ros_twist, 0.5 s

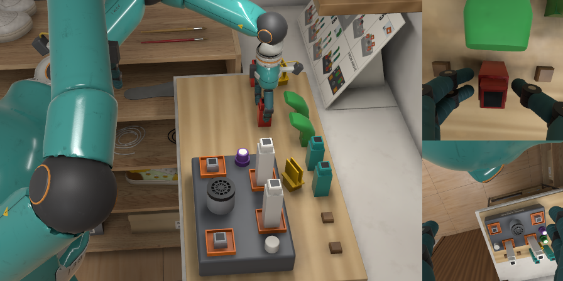R 216 44 401, 0 0 -100, 0 100 0, 126, tips 0 -75 146, 12 74 147, -12 74 147. L 469 465 62, 0 1 -100, 21 -98 -1, 44, tips 0 31 146, 12 -30 147, -12 -30 147. Base. Camera 495 -622 1030, -10 70 -71, 99 14 0

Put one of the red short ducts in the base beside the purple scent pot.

right_twist: {linear: {x: 0.000, y: 0.000, z: 0.000}, angular: {x: 0.00, y: 0.00, z: 0.00}}
right_gripper: {position: 0.126}
right_thumb: {thumb_x: 0.000, thumb_y: 0.000, thumb_z: 0.000}
right_index: {index_x: 0.000, index_y: 0.000, index_z: 0.000}
right_middle: {middle_x: 0.000, middle_y: 0.000, middle_z: 0.000}
left_twist: {linear: {x: 0.000, y: 0.000, z: 0.000}, angular: {x: 0.00, y: 0.00, z: 0.00}}
left_gripper: {position: 0.026}
left_thumb: {thumb_x: 0.000, thumb_y: -0.019, thumb_z: 0.000}
left_index: {index_x: 0.000, index_y: 0.018, index_z: 0.000}
left_middle: {middle_x: 0.000, middle_y: 0.022, middle_z: 0.000}
cmd_vel: {linear: {x: 0.000, y: 0.000}, angular: {z: 0.000}}
